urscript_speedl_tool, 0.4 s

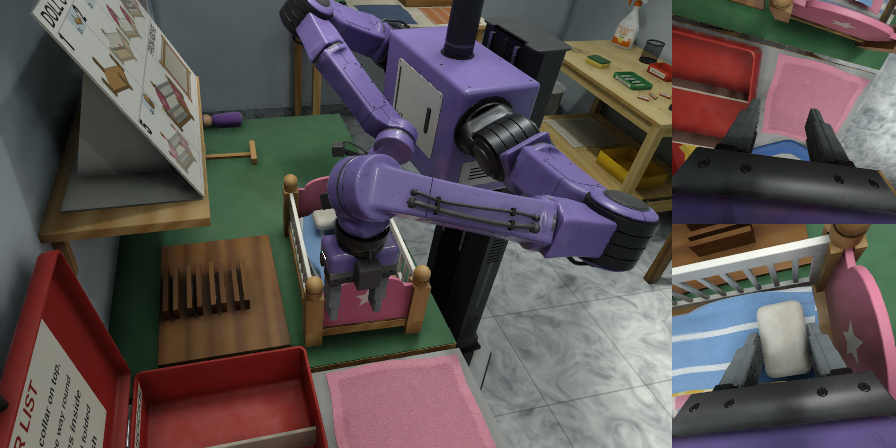R 36 690 872, -53 84 -11, -21 0 98, 55. L 56 562 503, 0 100 0, 96 0 28, 55. Base. Camera 793, 3 63 77, 100 -5 0

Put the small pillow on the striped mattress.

speedl(in_tool([-0.009, -0.001, 0.014, -0.01, 0.00, 0.01]), a=5) # right
rq_move(115) # right
speedl(in_tool([0.000, 0.000, 0.000, 0.00, 0.00, 0.00]), a=5) # left
rq_move(106) # left
set_base([0.000, 0.000, 0.000])
